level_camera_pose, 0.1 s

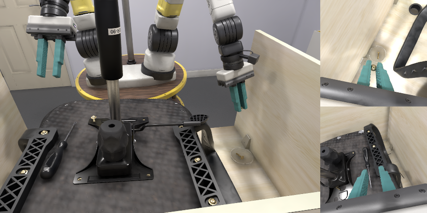R -292 236 515, -4 75 -66, -100 -5 -1, 28. L 273 431 629, 27 94 -21, -91 17 -38, 14. Camera 645, -1 56 83, 100 2 0
R427559379496575434400495499028 L568608407527594479409517462014

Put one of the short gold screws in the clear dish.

R427559379496575434400494499028 L569620405527594478409517462000
